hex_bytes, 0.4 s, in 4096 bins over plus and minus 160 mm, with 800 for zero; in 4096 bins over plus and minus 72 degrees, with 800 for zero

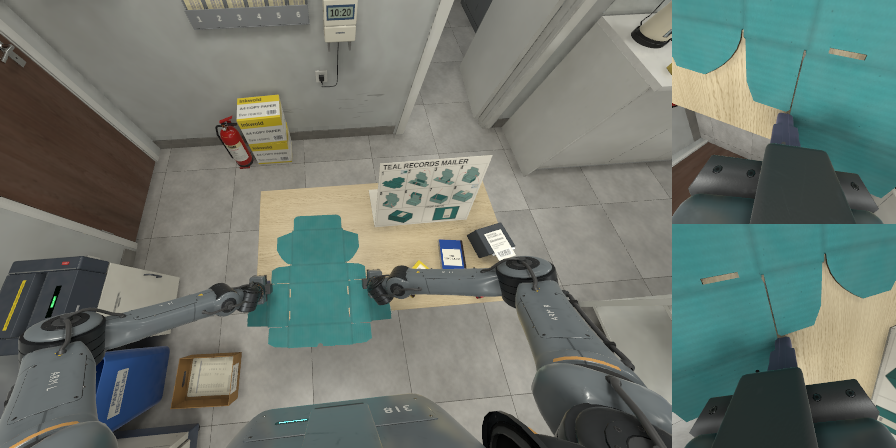R 141 931 123, -1 95 31, -5 -31 95, 0. L -281 931 101, -2 95 31, 5 31 -95, 0. Base. Camera 1745, 0 93 36, 100 0 0

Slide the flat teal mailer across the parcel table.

8147B672880A8047E7FF173C8A07067F57F57ECFF7800800800
